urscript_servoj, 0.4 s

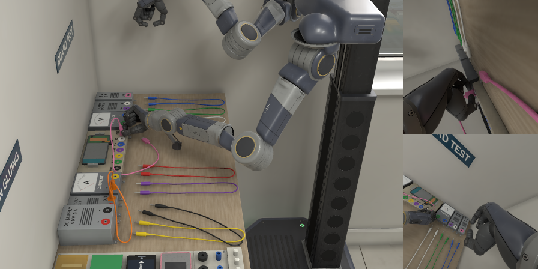R joints -51 88 51 92 -66 -98 -30, 535 -116 341, 0 0 -100, 100 0 0, 6, tips 17 32 106, 18 62 108, 6 43 74, -10 40 66, -21 39 60. L joints 33 44 -84 73 43 -13 -74, 641 22 34, 90 0 -43, 1 100 3, 4, tips 17 -33 107, 18 -59 109, 6 -46 63, -10 -44 56, -22 -42 50. Torso joints 615. Base. Camera 422 1518 999, -3 -83 -55, -100 3 1
servoj([-0.8942, 1.5277, 0.8931, 1.6140, -1.1499, -1.7135, -0.5305]) # right
rq_move(240) # right
set_thumb([0.017, 0.032, 0.106]) # right
set_index([0.018, 0.062, 0.108]) # right
set_middle([0.006, 0.043, 0.074]) # right
set_ring([-0.010, 0.040, 0.066]) # right
set_little([-0.021, 0.039, 0.060]) # right
servoj([0.5739, 0.7704, -1.4611, 1.2674, 0.7468, -0.2234, -1.2895]) # left
rq_move(243) # left
set_thumb([0.017, -0.033, 0.107]) # left
set_index([0.018, -0.059, 0.109]) # left
set_middle([0.006, -0.046, 0.063]) # left
set_ring([-0.010, -0.044, 0.056]) # left
set_little([-0.022, -0.042, 0.050]) # left
set_torso([0.615])
set_base([0.000, 0.000, 0.0000])

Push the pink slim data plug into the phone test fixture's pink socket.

servoj([-0.8937, 1.5307, 0.8911, 1.6153, -1.1520, -1.7164, -0.5325]) # right
rq_move(239) # right
set_index([0.017, 0.062, 0.108]) # right
set_middle([0.006, 0.043, 0.075]) # right
set_ring([-0.010, 0.041, 0.066]) # right
set_little([-0.020, 0.039, 0.060]) # right
servoj([0.5787, 0.8085, -1.4895, 1.2791, 0.7873, -0.2339, -1.2895]) # left
rq_move(255) # left
set_thumb([0.022, -0.057, 0.091]) # left
set_index([0.023, -0.037, 0.092]) # left
set_ring([-0.010, -0.044, 0.055]) # left
set_torso([0.613])
set_base([0.000, 0.000, 0.0006])
